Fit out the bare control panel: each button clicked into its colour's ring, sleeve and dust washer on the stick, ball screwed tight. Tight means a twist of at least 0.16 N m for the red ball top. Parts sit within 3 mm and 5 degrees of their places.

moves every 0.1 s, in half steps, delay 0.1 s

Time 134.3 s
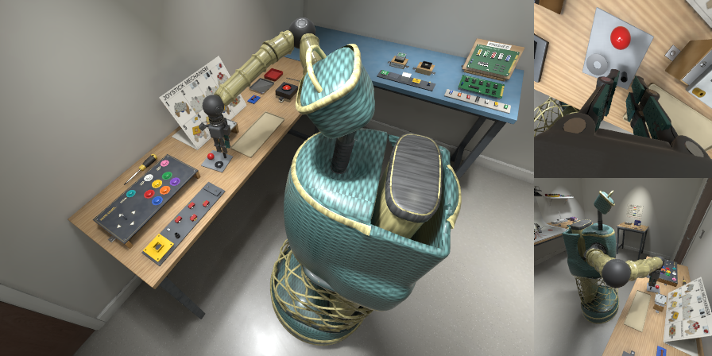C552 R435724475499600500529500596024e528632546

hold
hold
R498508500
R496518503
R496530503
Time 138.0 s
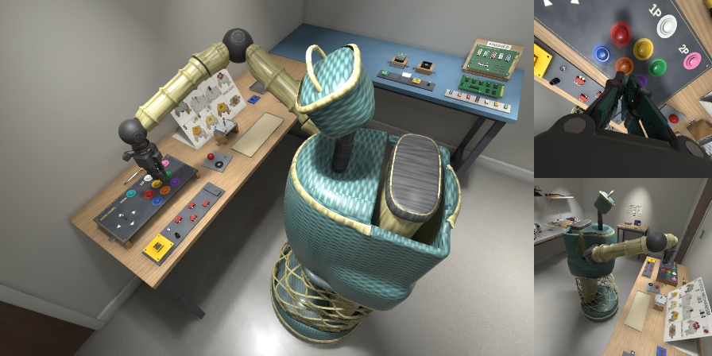C552 R377706417501600500512500599007e466619498

R412504413500494502500
R414504417500494502500
R421506422501494504500
R428506431501494504500
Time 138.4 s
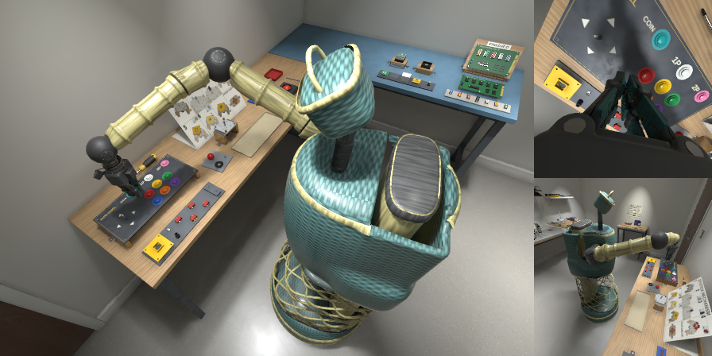C552 R359706398501600500508500600007e450625478

R437510440e459528423
R449516454500498502500e469524436
R463520469500496502500
R480520485
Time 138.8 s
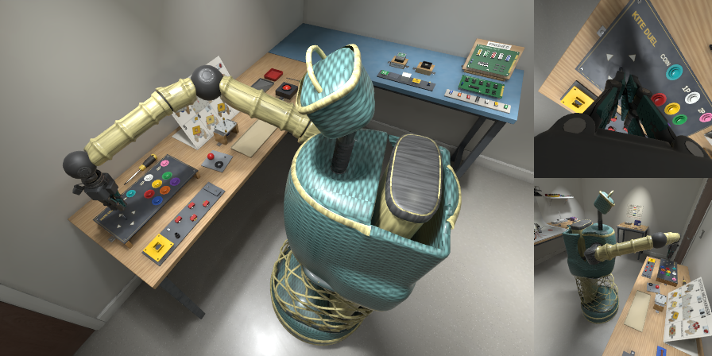C552 R347709385501600500504500600007e441632460

R494520497
R500514502
hold
hold
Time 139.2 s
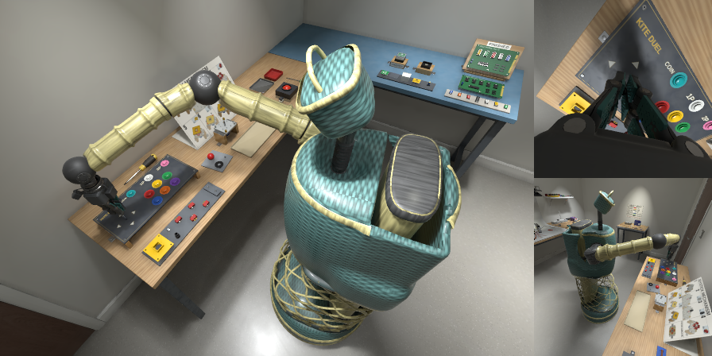C552 R346712384500600500504500600007e439635458

R500500500
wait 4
R500502502
R500506502
R502510500
R502510500
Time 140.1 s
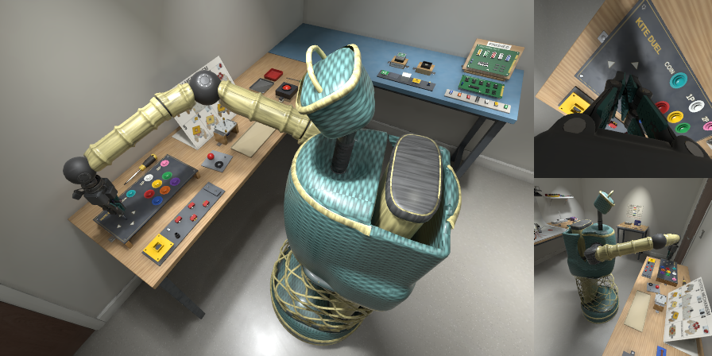C552 R346713384500600500504500600007e439635458

R500510500
R500510500
R500512500
R500512500
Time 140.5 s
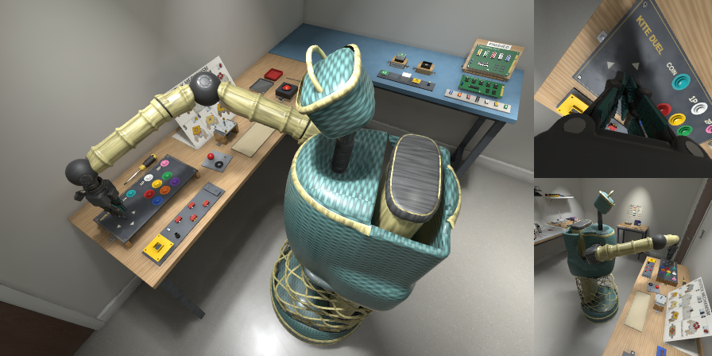C552 R346715384500600500504500600007e439636458

R502510500
R502512500
R500512500
R500512500
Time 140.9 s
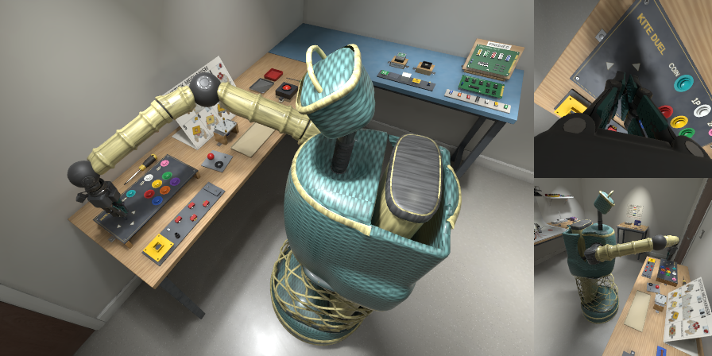C552 R346718384500600500504500600007e439637458

R500510500
R500512500
R500512500
R500512500
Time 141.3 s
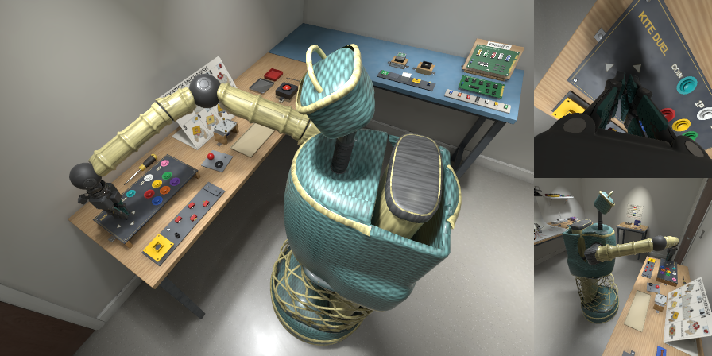C552 R346720384500600500504500600007e438639459

R500510500
R500510500
R500512500
R500512500
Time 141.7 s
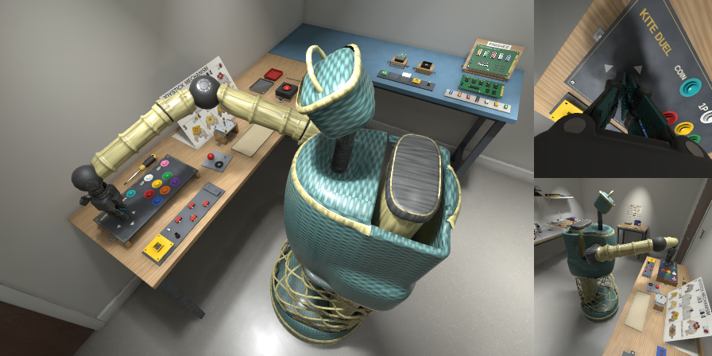C552 R346723384500600500504500600007e438640459

R500512500
hold
R500500500
hold
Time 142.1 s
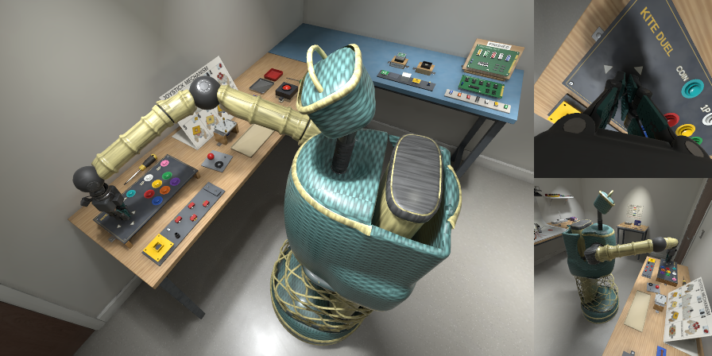C552 R346724384500600500504500600007e438641459

hold
hold
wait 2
R500500500500500500517
hold
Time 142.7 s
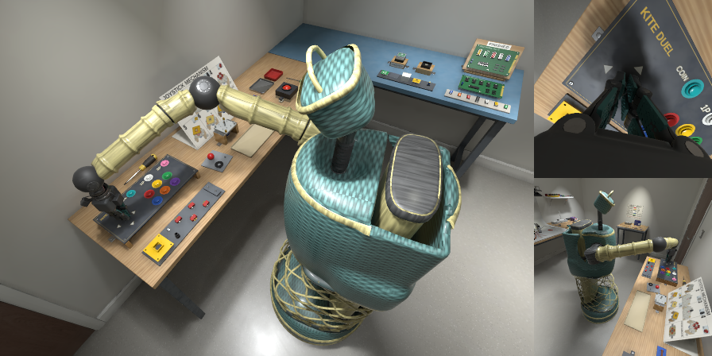C552 R346724384500600500504500600007e438641459

hold
hold
R500498500
R500492500
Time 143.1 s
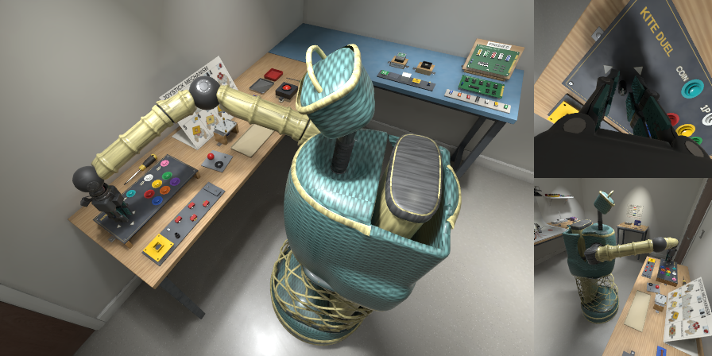C552 R346724384500600500504500600024e438641459

R502480500500502500530
R504460503
R519452518
R551464546500502500500
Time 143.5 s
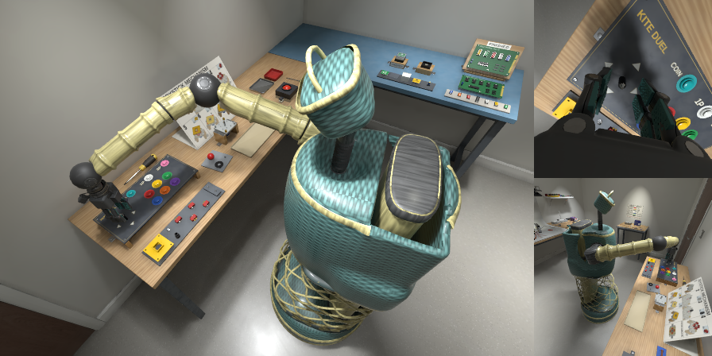C552 R347718385500600500505500600054e439638459

R576480570500504500500
R586488581498506500500e558456601
R590494583498506498500
R589498579500506498500
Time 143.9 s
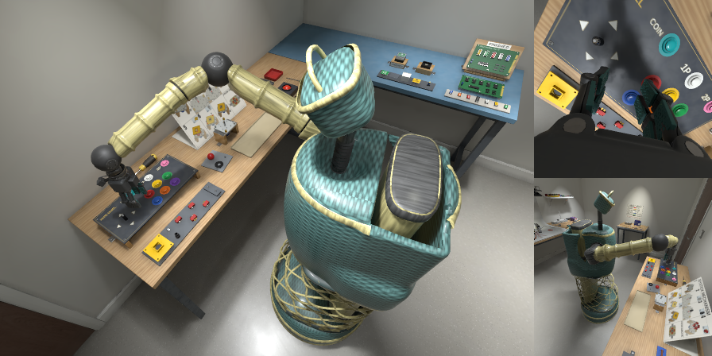C552 R362714400499600500508500600054e448629477

R590500581500506498500
R590500583500506498500
R590498583500506498500e575478581
R592500580500506498500
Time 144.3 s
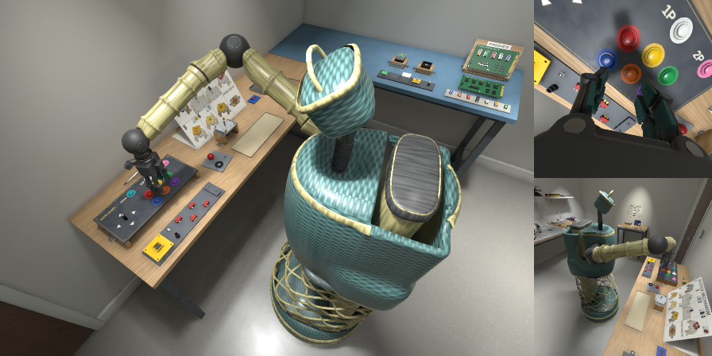C552 R381714418499600500512500599054e463624497

R592500580500506498500
R590500583502506498500
R588502583502506498500
R587504579499504496500
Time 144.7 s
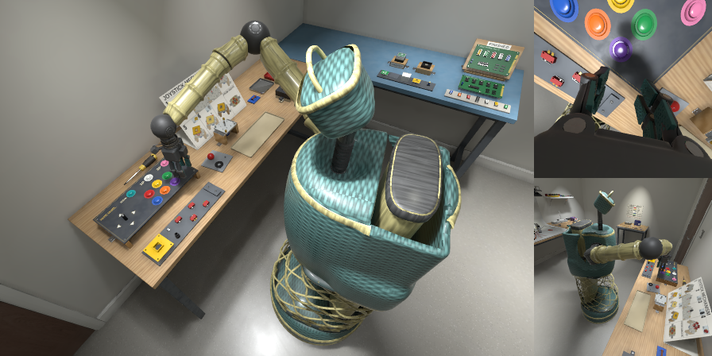C552 R400714436499600500517500599054e481620515

R587506579499504496500
R583510576502506498500
R576516568502506498500
R564522558500504498500
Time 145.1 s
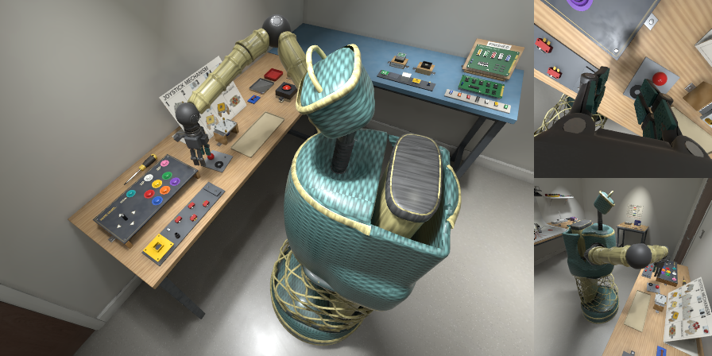C552 R418715453499600500520500598054e501622530

R551528548500504498500
R535534532
R521534517
R509528505
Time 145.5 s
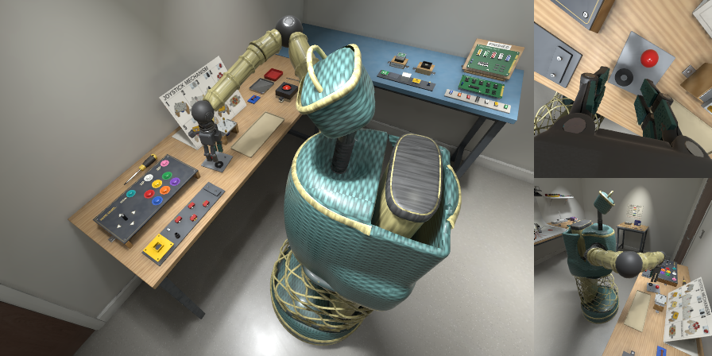C552 R428722462500600499523501597054e514627539

R502518502
R500510500
hold
hold
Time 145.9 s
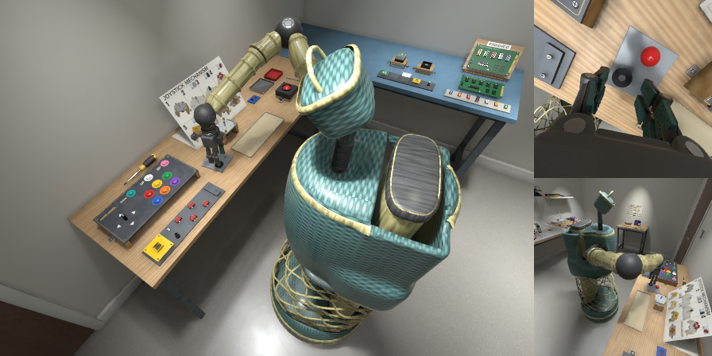C552 R429725463500600500523500597054e514629539

R500510498
R500522498
R502534500
R502540500
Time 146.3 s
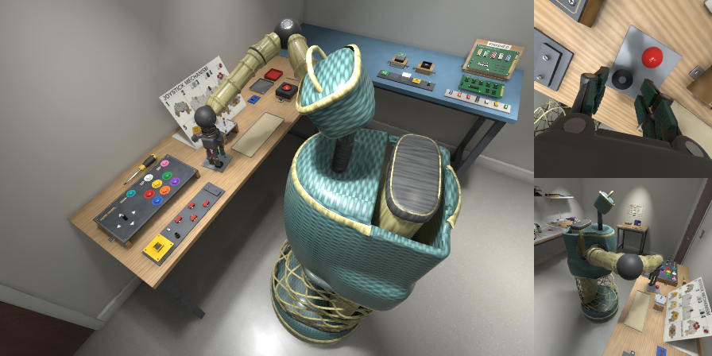C552 R428729463500600500523500597054e513629539

R500538498
R500532498
R500520498
R500510500
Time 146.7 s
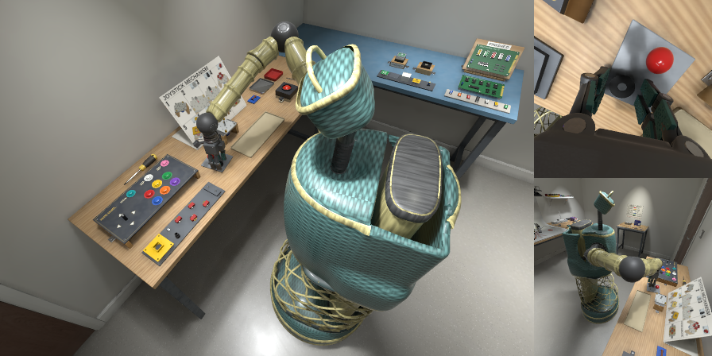C552 R429737463500600500523500597054e510632540

hold
hold
R502498498500502500460
R502498498500502500460
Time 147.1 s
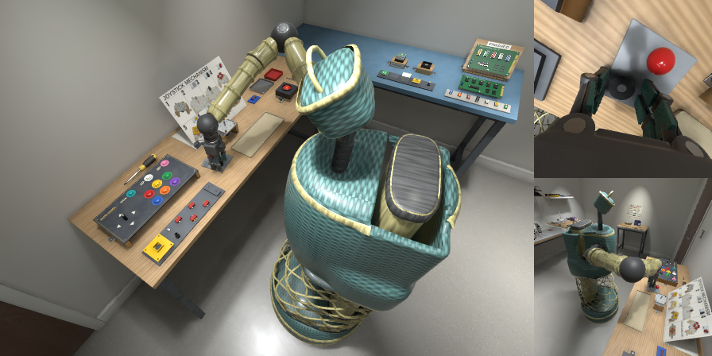C552 R429737463500600500523500597054e509633540

R500500500500500500460
R500500500500500500462
hold
hold
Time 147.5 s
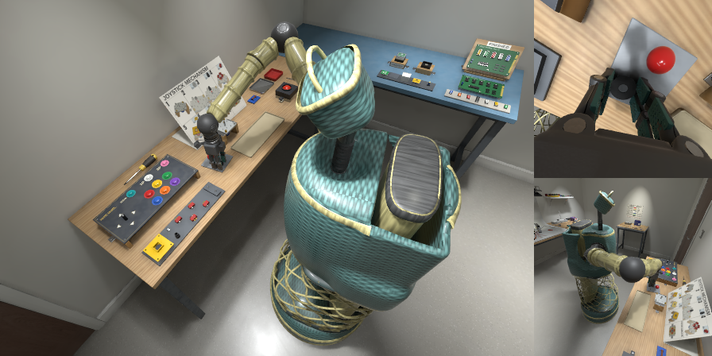C552 R429737463500600500524500597037e510633540

R500494500
R500486500
R498462498500498500500
R493438493
R477418477500496500500
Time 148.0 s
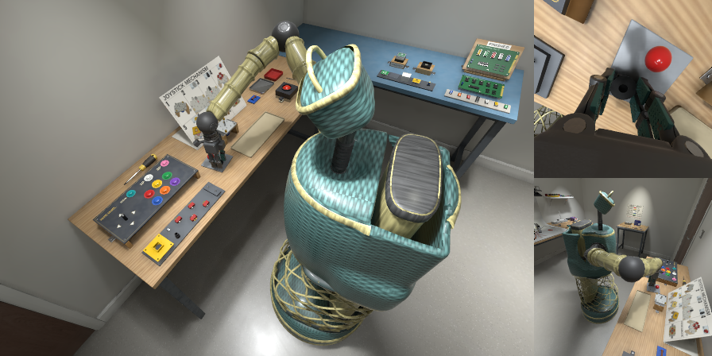C552 R429733463500600500523500597037e511631540

R456412460
R436426442502496500500
R422446428502494500500
R412466419500494500500
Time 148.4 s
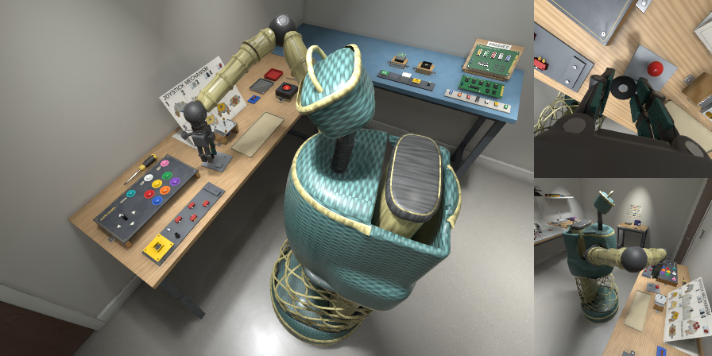C552 R420716455500600500520500598037e505622533

R408480416498494500500
R408492416498494502500
R406498416500494502500
R406500416500494502500
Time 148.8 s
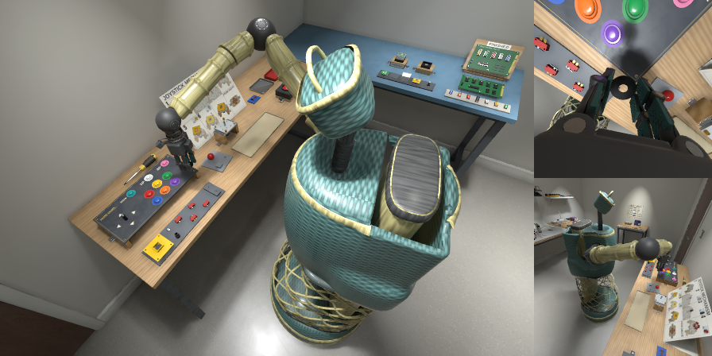C552 R401711436501600500516500599037e485619517

R406502416500496502500
R408502416500496502500
R408502416500494502500e423514411
R408504416498494502500e427518409
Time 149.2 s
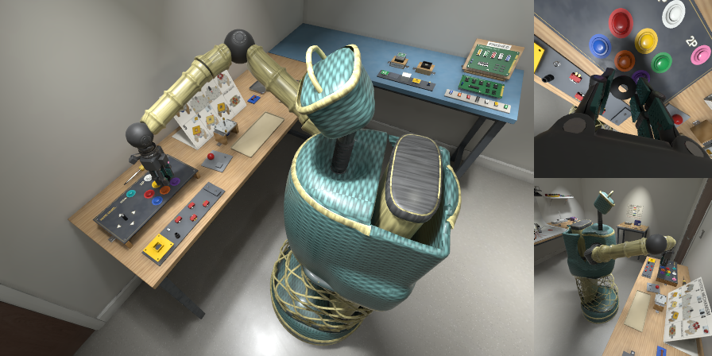C552 R381710417501600500512499599037e465622499

R408502418498494502500
R411504421501496504500
R415506427501496504500
R426508433500496502500
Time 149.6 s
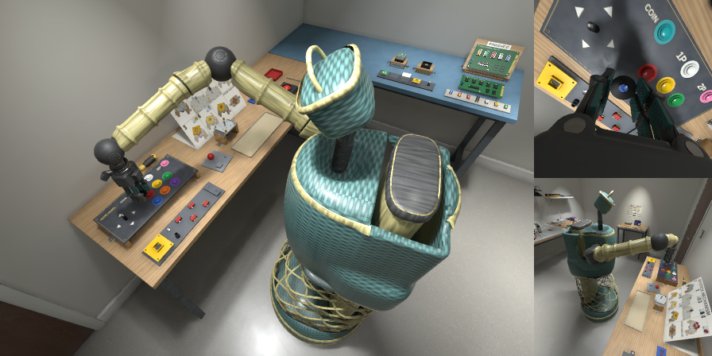C552 R362711399501600500508500600037e450627478

R436510444500496502500
R450516458
R464520471500498502500
R480522485
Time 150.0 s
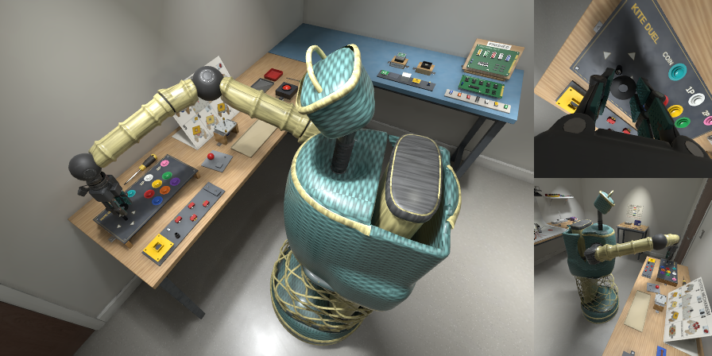C552 R348713386501600500505500600037e440635461

R494518497
R500512502
R500506502
hold
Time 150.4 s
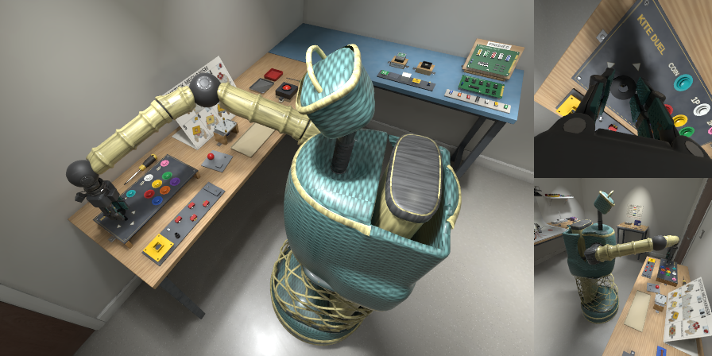C552 R346716384500600500504500600037e439638459

hold
hold
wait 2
R500500502
hold
